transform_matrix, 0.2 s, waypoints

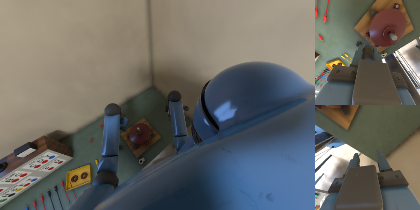R 351 -379 200, 0 0 -100, 75 -66 0, 52. L 479 -64 211, 0 0 -100, -80 -60 0, 30. Base. Camera 85 -44 951, 44 -35 -83, -62 -78 0
right matrix: 0.656 0.755 0.003 0.351 0.755 -0.656 0.000 -0.379 0.002 0.002 -1.000 0.200; gripper: 0.052
left matrix: 0.602 -0.798 0.005 0.479 -0.798 -0.602 0.001 -0.064 0.002 -0.004 -1.000 0.211; gripper: 0.030
base: 0.000 0.000 0.000

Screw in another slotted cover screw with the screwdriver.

right matrix: 0.656 0.755 0.002 0.351 0.755 -0.656 0.000 -0.380 0.002 0.001 -1.000 0.200
left matrix: 0.334 -0.943 0.005 0.478 -0.943 -0.334 0.000 -0.064 0.002 -0.004 -1.000 0.210; gripper: 0.020
